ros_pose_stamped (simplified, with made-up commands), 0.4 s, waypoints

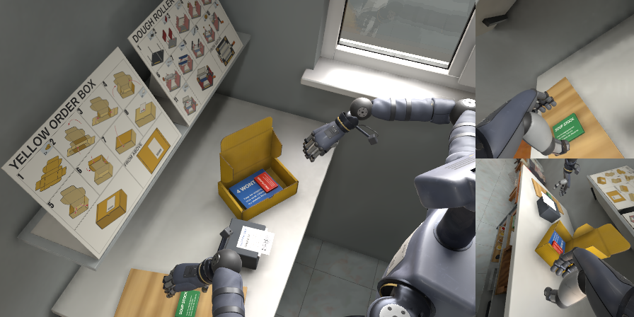R 507 -305 99, 27 1 -96, 34 94 11, 32, tips 15 23 124, 21 70 125, 4 70 126, -13 71 122, -27 73 109. L 555 321 100, 4 2 -100, -90 -44 -4, 72, tips 15 -4 124, 21 -90 125, 4 -91 125, -13 -91 122, -27 -91 109. Base. Camera 117 689 1286, 38 -53 -76, -81 -59 0
right_pose: {position: {x: 0.5072, y: -0.3046, z: 0.0988}, orientation: {x: 0.177, y: 0.974, z: 0.031, w: 0.135}}
right_gripper: {position: 0.0322}
right_thumb: {thumb_x: 0.0151, thumb_y: 0.0232, thumb_z: 0.1244}
right_index: {index_x: 0.0208, index_y: 0.0704, index_z: 0.1254}
right_middle: {middle_x: 0.0038, middle_y: 0.0705, middle_z: 0.1256}
right_ring: {ring_x: -0.0128, ring_y: 0.0713, ring_z: 0.1218}
right_little: {little_x: -0.0273, little_y: 0.0733, little_z: 0.1094}
left_pose: {position: {x: 0.5547, y: 0.3209, z: 0.0996}, orientation: {x: -0.849, y: 0.528, z: -0.011, w: 0.018}}
left_gripper: {position: 0.0719}
left_thumb: {thumb_x: 0.0149, thumb_y: -0.0035, thumb_z: 0.1244}
left_index: {index_x: 0.0207, index_y: -0.0903, index_z: 0.1253}
left_middle: {middle_x: 0.0040, middle_y: -0.0906, middle_z: 0.1254}
left_ring: {ring_x: -0.0126, ring_y: -0.0912, ring_z: 0.1216}
left_little: {little_x: -0.0275, little_y: -0.0909, little_z: 0.1086}
base: {forward: 0.0000, left: 0.0000, turn_left: 0.000}

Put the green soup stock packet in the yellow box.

right_pose: {position: {x: 0.5076, y: -0.3052, z: 0.0983}, orientation: {x: 0.177, y: 0.974, z: 0.030, w: 0.135}}
right_gripper: {position: 0.0324}
right_thumb: {thumb_x: 0.0153, thumb_y: 0.0236, thumb_z: 0.1245}
right_index: {index_x: 0.0208, index_y: 0.0705, index_z: 0.1258}
right_middle: {middle_x: 0.0038, middle_y: 0.0700, middle_z: 0.1251}
right_ring: {ring_x: -0.0128, ring_y: 0.0712, ring_z: 0.1217}
right_little: {little_x: -0.0273, little_y: 0.0732, little_z: 0.1094}
left_pose: {position: {x: 0.5458, y: 0.3385, z: 0.0616}, orientation: {x: -0.855, y: 0.518, z: -0.007, w: 0.015}}
left_gripper: {position: 0.0718}
left_thumb: {thumb_x: 0.0151, thumb_y: -0.0040, thumb_z: 0.1242}
left_index: {index_x: 0.0207, index_y: -0.0904, index_z: 0.1253}
left_middle: {middle_x: 0.0040, middle_y: -0.0909, middle_z: 0.1254}
left_ring: {ring_x: -0.0126, ring_y: -0.0910, ring_z: 0.1216}
left_little: {little_x: -0.0277, little_y: -0.0925, little_z: 0.1089}
base: {forward: -0.0001, left: 0.0000, turn_left: 0.000}
